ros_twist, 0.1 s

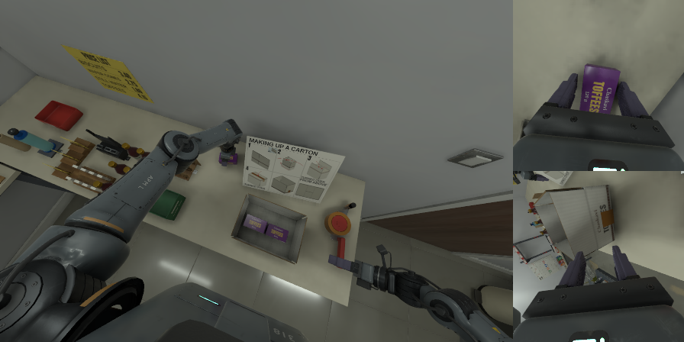R 236 -280 195, 0 76 -65, -1 -65 -76, 50. L 545 328 29, -7 21 -97, 96 28 0, 73. Base. Camera 213 19 900, 34 12 -93, 34 -94 0

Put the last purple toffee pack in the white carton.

right_twist: {linear: {x: 0.000, y: 0.000, z: 0.000}, angular: {x: 0.00, y: 0.00, z: 0.00}}
right_gripper: {position: 0.050}
left_twist: {linear: {x: 0.000, y: 0.000, z: 0.000}, angular: {x: 0.00, y: 0.00, z: 0.00}}
left_gripper: {position: 0.054}
cmd_vel: {linear: {x: 0.000, y: 0.000}, angular: {z: 0.00}}
